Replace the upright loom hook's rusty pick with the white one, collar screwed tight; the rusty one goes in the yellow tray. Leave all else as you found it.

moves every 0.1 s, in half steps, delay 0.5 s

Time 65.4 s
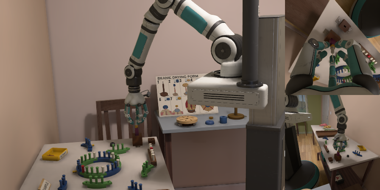C512 R485629696500600500483500401036t500474646i525492646m515521646r484521646l475492646e530481662

R501472499500490500500
R503450500500484500500
R501436499500476500500
R493434498500470500500
R483442499500466500500
R469464498500466500500
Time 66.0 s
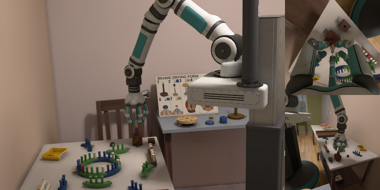C512 R485628696500600500485500401038t500473646i525491646m516522646r484522646l475492646e531480661

R459484493499464499500
R454496493499464499500
R451498496500464500500
R452500494499464501500
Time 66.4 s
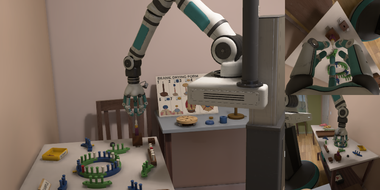C512 R484615695500600500504500400038t500473646i525491646m516522646r484522646l475492646e536473656

R452502494500464503500
R452506494501464501500
R449510494500464500500
R451524493500464500500
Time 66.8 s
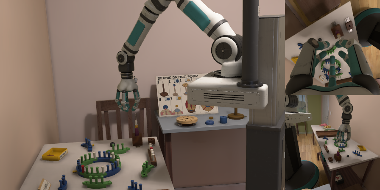C512 R474612694501600500531500405038t500473646i525491646m516522646r484522646l475492646e532476655

R455542495499466501500
R468564497499474501500
R480584499501484501500
R492594499
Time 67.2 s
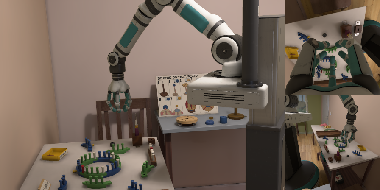C512 R463613693501600500556500417038t500473646i525491646m516522646r484522646l475492646e526481655

R500594500
R503586500
R503574500
R503552500
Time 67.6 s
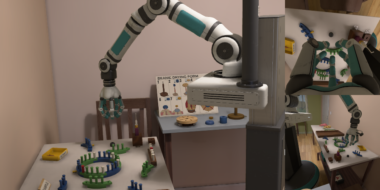C512 R454624692501600500573499431038t500473646i525491646m516522646r484522646l475492646e518493657

R503530500
R503512500
hold
hold
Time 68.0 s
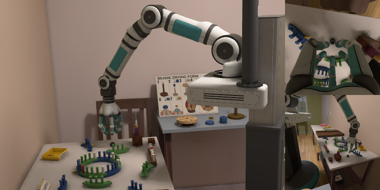C512 R453644692501600500574500432038t500473646i525491646m516522646r484522646l475492646e512506660

hold
hold
R501508501
R503520500
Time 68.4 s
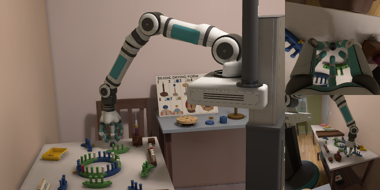C512 R453650692500600500574500432038t500473646i525491646m516522646r484522646l475492646e511509660

R503524500
R501520501t500502500i499501500m499499500r501499500
R503512500t500505500i496502500m497496500r503496500l504501500
R503504500t500508500i492503500m495494500r505494500l507502500
Rt500505500i495501500m497496500r503496500l509503500
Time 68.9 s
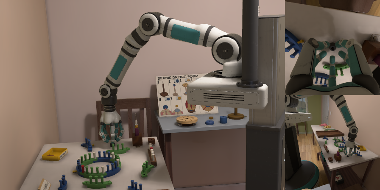C512 R453652692500600501574500432038t500473646i525491646m516522646r484522646l475492646e511511661

Rt500505500i495501500m497496500r503496500l504501500
Ri496501500m497496500r503496500l504501500
Rt500504498i494502497m496495497r504495497l505501497
Rt500507495i489504493m493491493r507491493l511504493
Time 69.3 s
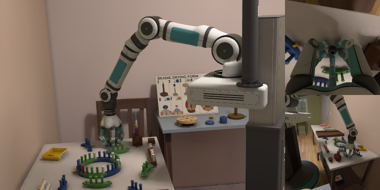C512 R453656692500600500574500432032t500477647i523492647m514520647r486520647l476492646e510514661

R501490501t500510494i486505491m491488491r509488491l514505491
R501476501m492488492r508489492
R503456500l512505493
R503438500
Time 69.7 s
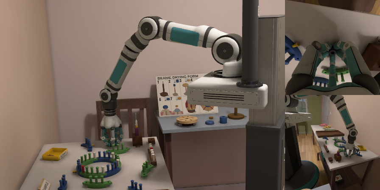C512 R453656692500600501574500432023t500481647i519494647m512516647r489516647l482494647e510514661

R503418500
R501406501
R500400500
R503400500t500510495i486505492m491487492r508487492l514505493
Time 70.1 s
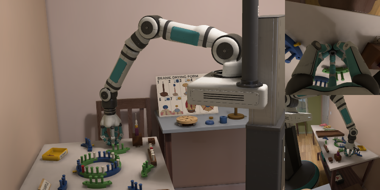C512 R453653692500600501574500432020t500482646i517494646m511515646r489515646l483494645e511510661

R515404502t500511494i485506491m491486490r509486491l514506491
R534410505499504499500
R558430508499508499500m491486491
R580456509500510500500
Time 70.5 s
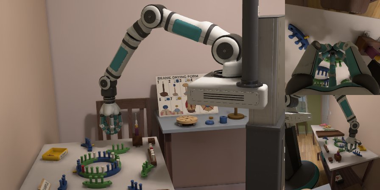C512 R453635692500600501574501432020t500482646i517494646m511515646r489515646l483494645e516496658

R594480513500510500500
R595496514499510499500
R584504511499510499500
R568508507500508500500
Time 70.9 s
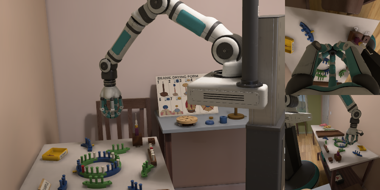C512 R458615693500600501572500431020t500483645i517494646m511515645r489515645l483494645e525482655

R541512504500504500500
R518516502
R506512500
hold
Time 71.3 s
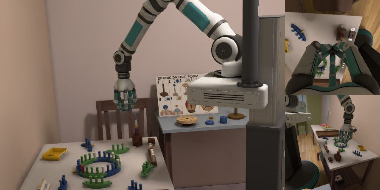C512 R478612695500600500567500426020t500483645i517494646m511515646r489515645l483494645e535473656

R501496501500502500500
hold
hold
R501500499r508486491l514506492
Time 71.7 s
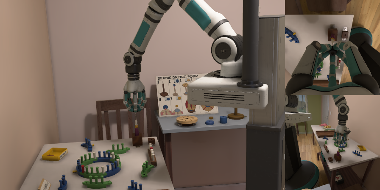C512 R485615696500600500565500424020t500483645i517494646m511515646r489515645l483494645e536473657

hold
hold
R501506499
R501518499
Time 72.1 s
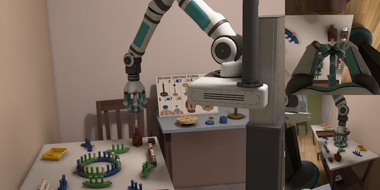C512 R485615696500600500564500423020t500483645i517494646m511515646r489515645l483494645e536473657

R501534499
R503546500
R503550500
R503544500
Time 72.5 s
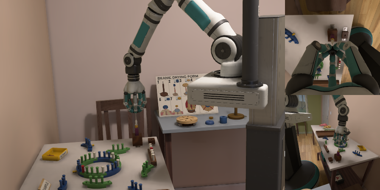C512 R485615696500600500564500423020t500483645i517494645m511515646r489515645l483494645e536473658

R503534500
R501524499
R501518499
R503514500501504501500
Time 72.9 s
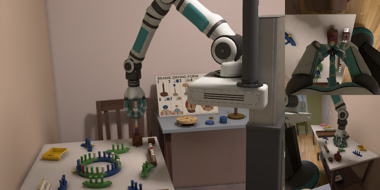C512 R485625696501600500564499423020t500483645i517494645m511515646r489515645l483494645e532479661

R503508500501526501500
R503502500500554500500r508485491l513507492
R503500500500580500500
R501500499500598500500
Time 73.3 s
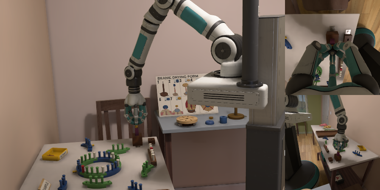C512 R485631696500600500564500423020t500483645i517494645m511515646r489515645l483494645e529483663

R501500499500604500500
R503500500500604500500
R503500500500606500500
R501500499500606500500
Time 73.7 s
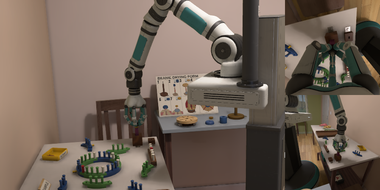C512 R485632696500600500533500405020t500483645i517494645m511515646r489515645l483495645e529483663

R501500499500606500500
R501500499499606501500
R500500500499604501500
R501500501500604500500
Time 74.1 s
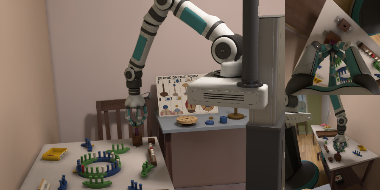C512 R485632696500600500457500410020t500483645i517494645m511515646r489515645l483495645e529483663

R503500500500606500500
R501500499500606500500
R501500499500606500500
R501500501500606500500
